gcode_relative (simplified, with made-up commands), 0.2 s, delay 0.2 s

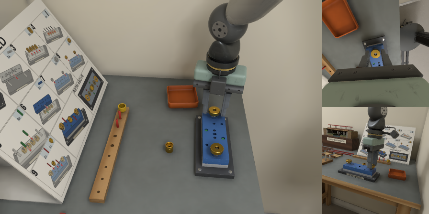R 465 -237 65, 0 0 -100, -99 15 0, 34. Base. Camera 546 321 532, 7 -76 -64, -100 -9 0

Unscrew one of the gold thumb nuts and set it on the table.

G91 G1 X-0.1 Y1.0 Z0.1 A0.1 B0.0 C-25.6 S33.7
